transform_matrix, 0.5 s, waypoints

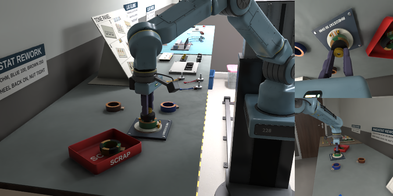R 504 -437 69, 0 0 -100, 98 -21 0, 23. Camera 1278 -254 405, -91 -21 -35, -22 98 -2
matrix: 0.215 0.977 -0.001 0.504 0.977 -0.215 -0.002 -0.437 -0.002 -0.001 -1.000 0.069; gripper: 0.023

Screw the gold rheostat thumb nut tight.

matrix: 0.978 0.208 -0.005 0.495 0.208 -0.978 -0.008 -0.446 -0.006 0.007 -1.000 0.068; gripper: 0.016
